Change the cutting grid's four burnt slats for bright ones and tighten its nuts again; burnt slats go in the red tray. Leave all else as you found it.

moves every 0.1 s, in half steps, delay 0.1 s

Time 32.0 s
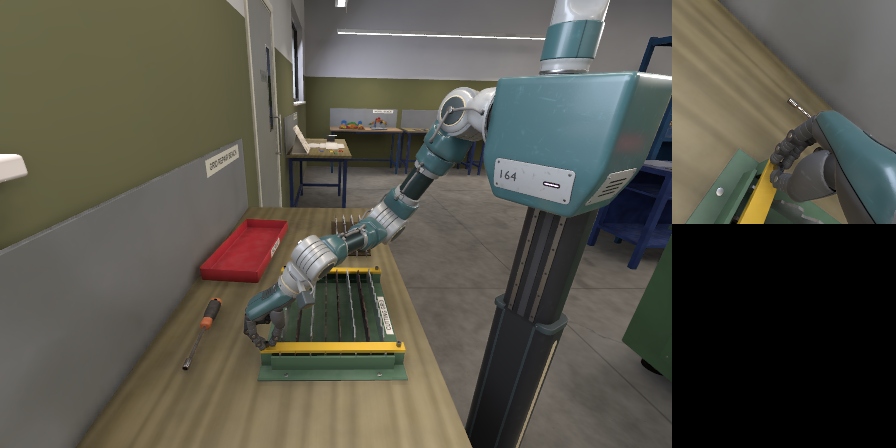C522 R464624382500600500400500493004t515536625i524553626m507557626r490540566l478539559e536581452

R502502501500490500500t501508497i499497498m499498498r500500499l501500499
R502502499500460500500t501513495i498496497m499496497r500500497l501500497
R502502499502430499500i499495498
R502500501501410498500t501513495i499495498m500495498r500500497l501500497
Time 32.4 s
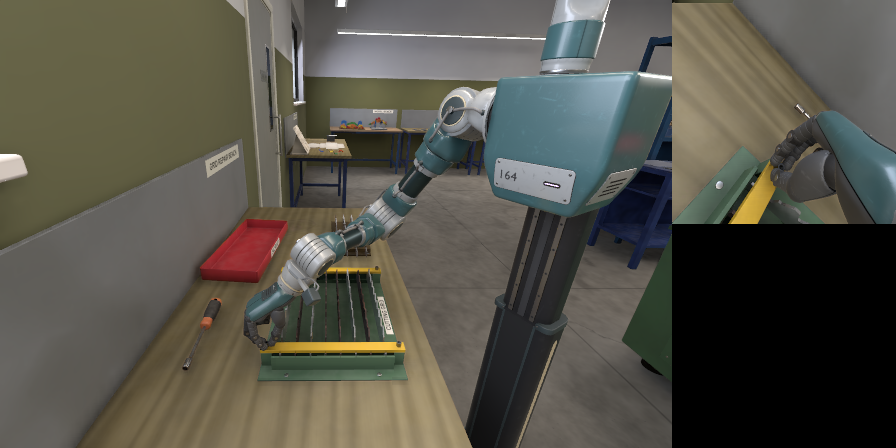C522 R464624382500600501406500466001t516538624i523553625m506556624r490540563l479539557e533577459

R502500499499400498500t500512496r500500497
R502500499499402498500l500501498
R502500499500410500500r500500497l500500498
R502500499498414501500
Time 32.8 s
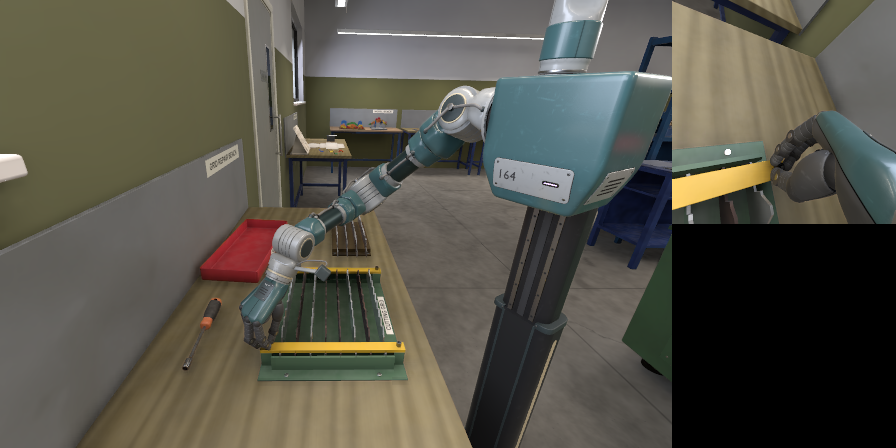C522 R464624382500600501451501413001t516538624i524552625m506555624r490540560l479540554e521562469

R502500499498416499500t499513495r500501497l500501498
R501500498499412498500
R501498498500406500500
R503498497499400498500t500512496r500501499l500501499
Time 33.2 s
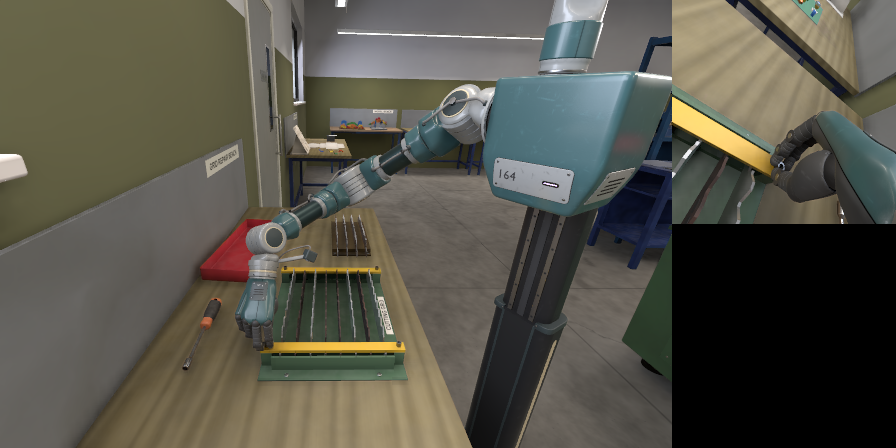C522 R464624382499600501523501403000t515539624i524552625m506555624r490541557l478541552e512558463

R503498495499394498500
R503498495499392498500
R503498497500392500500m500497499r499501499
R505498496502392499500
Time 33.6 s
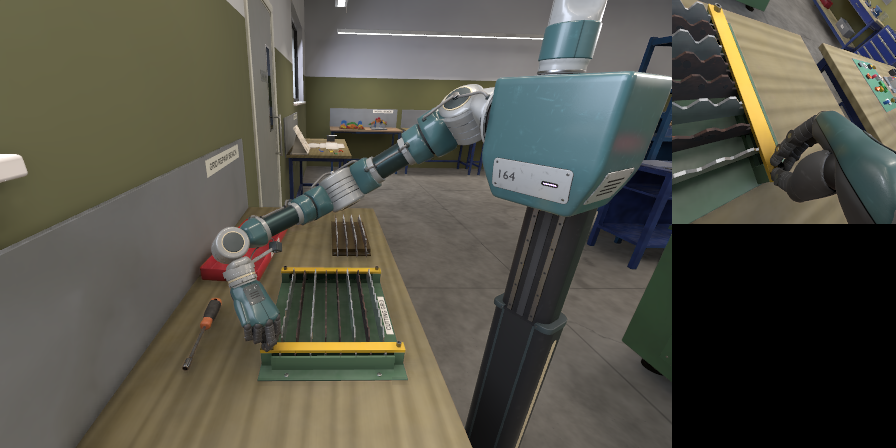C522 R464624382500600500580500440000t515538624i524552625m506555624r490542557l478542551e503556443

R505496496502392499500
R505496496502392499500
R506496498502394499500
R506496498502402499500
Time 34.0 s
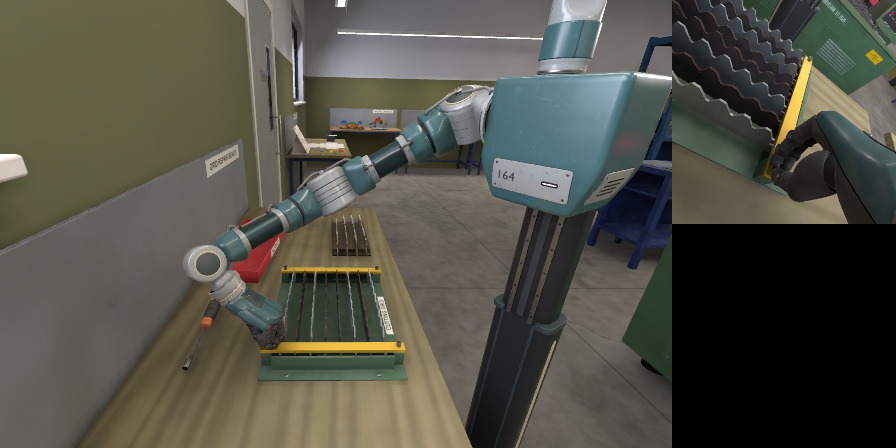C522 R464625382499600500599501514000t515538624i524552625m506555624r489542556l478542551e498551425

R506496498502416499500
R506496500502446499500e495488475
R506498500502478499500
hold
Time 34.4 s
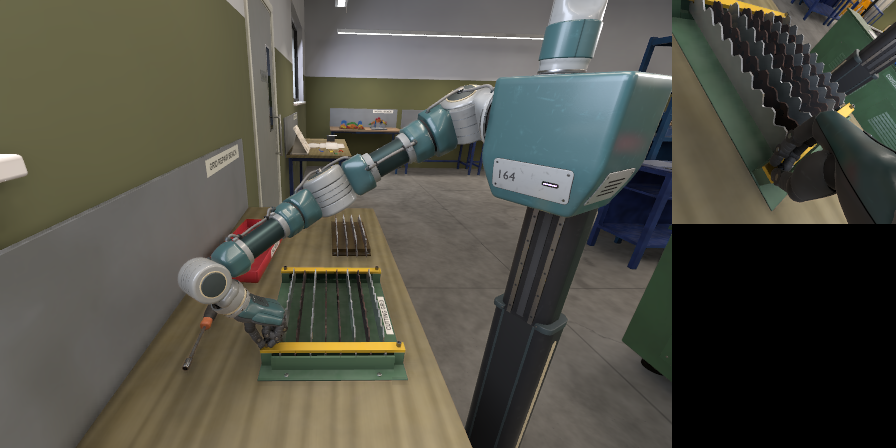C522 R464625381499600500585501553000t515538624i524552625m506555624r489542556l478542551e497549420

hold
R504496501t499511496i499497499
Rt500504498i500499499m500499499
Rt500499500i500501500m500501500
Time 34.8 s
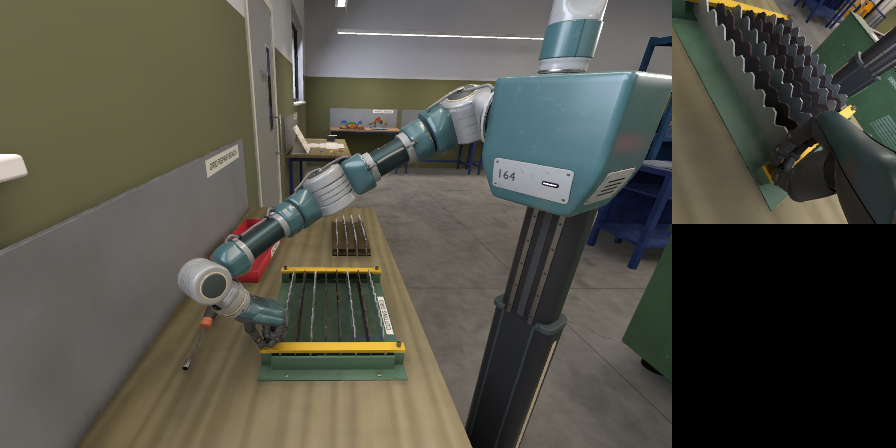C522 R464625381499600500585500553001t514538624i524553625m506555625r489542556l478542551e497549420

R504496501500502500500i500501500
R504496501500504500500t500499500i500502500m500502500
R504498501500510500500t500498500i500502500m500502500
R504498499500538500500t501496500i500505500m500505500r500500501
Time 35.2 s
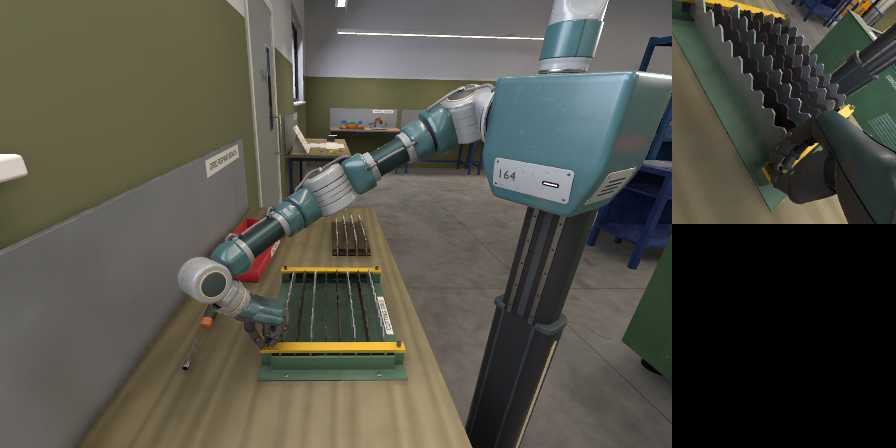C522 R464624382500600500589500546007t514535624i524555625m506558625r489542556l478542551e497549420

R504498499498568501500t501492500i500509501m500507501r500499504l500498504
R504500499498590501500t501495500i500508501l500499503
R504500501498602501500t500497500i500506500r501497504l501498504
R504498501498596501500r500499505l501498503e511518574
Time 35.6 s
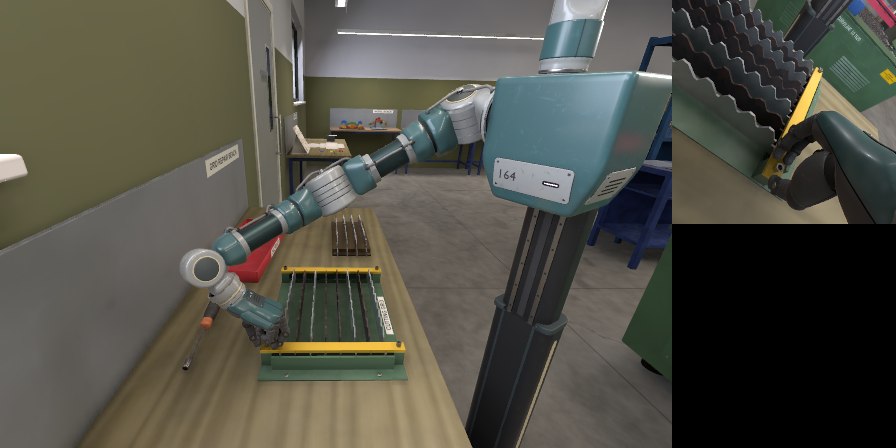C522 R464624382500600500599500489020t515529624i524563625m506564625r490541561l478540555e499552429

R504496501498580501500i500501500l501499503
R503496497498546501500r500501503
R503498497500516500500r500500502l501500502
Rl500500502
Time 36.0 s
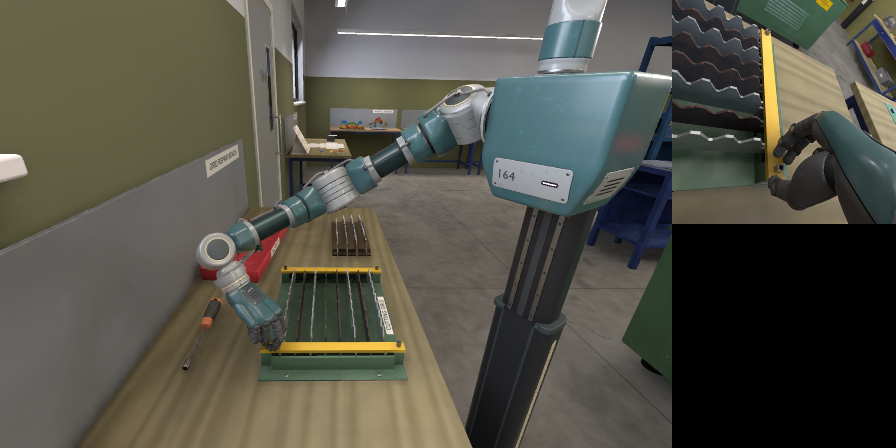C522 R464624382500600500588500453021t515529624i524565625m506564625r490540565l479539558e501554438

hold
Rt500502500i500497500m500497500
Rt500505500i500495500m500495500
R504500499499500502500i500495500m500495500
